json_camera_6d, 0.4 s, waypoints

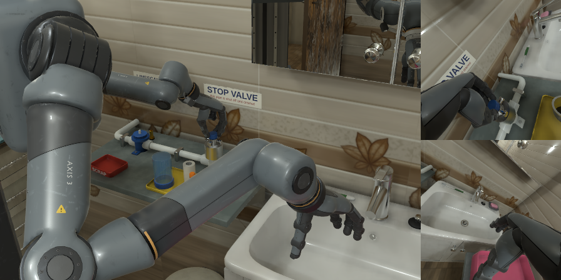R 199 179 914, 5 87 49, 82 -31 48, 96, tips 17 -13 122, 29 106 123, 6 107 125, -18 107 121. L 7 -23 1490, 5 88 48, -88 26 -39, 16, tips 15 -29 123, 25 -63 125, 6 -60 123, -13 -41 58. Base. Camera 819, -5 -88 -48
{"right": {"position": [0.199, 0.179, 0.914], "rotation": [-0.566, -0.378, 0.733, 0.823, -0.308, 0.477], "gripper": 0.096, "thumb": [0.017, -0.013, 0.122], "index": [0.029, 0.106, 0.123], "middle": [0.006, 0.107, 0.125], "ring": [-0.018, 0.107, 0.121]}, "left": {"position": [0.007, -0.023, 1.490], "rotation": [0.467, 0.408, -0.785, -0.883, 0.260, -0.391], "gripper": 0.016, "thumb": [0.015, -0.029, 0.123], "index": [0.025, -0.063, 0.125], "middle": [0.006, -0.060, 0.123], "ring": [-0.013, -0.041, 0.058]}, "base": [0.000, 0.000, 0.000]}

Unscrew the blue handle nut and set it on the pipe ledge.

{"right": {"position": [0.200, 0.180, 0.913], "rotation": [-0.566, -0.379, 0.732, 0.823, -0.308, 0.477], "gripper": 0.096, "thumb": [0.017, -0.013, 0.122], "index": [0.029, 0.106, 0.124], "middle": [0.006, 0.107, 0.125], "ring": [-0.018, 0.107, 0.121]}, "left": {"position": [0.008, -0.024, 1.489], "rotation": [0.975, 0.067, -0.213, -0.219, 0.482, -0.848], "gripper": 0.001, "thumb": [0.020, -0.043, 0.119], "index": [0.024, -0.054, 0.122], "middle": [0.006, -0.055, 0.121], "ring": [-0.013, -0.042, 0.056]}, "base": [0.000, 0.000, -0.001]}
